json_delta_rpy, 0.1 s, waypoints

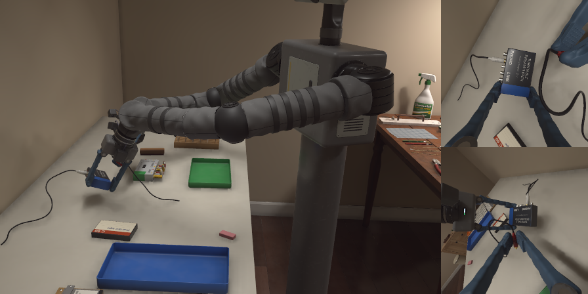R 636 -210 109, 44 77 -47, 55 -64 -54, 9. L 704 -116 77, 42 -21 -88, -91 -12 -40, 59. Camera 769 1151 652, -32 -88 -34, -95 33 3

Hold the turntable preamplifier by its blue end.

{"right": {"position": {"x": 44.2, "y": -25.0, "z": 6.2}, "rotation": {"roll": 4.1, "pitch": -1.2, "yaw": -2.1}, "grip": 0.00}, "left": {"position": {"x": 12.7, "y": -3.9, "z": 6.4}, "rotation": {"roll": 4.3, "pitch": -9.4, "yaw": -12.1}, "grip": 0.40}}
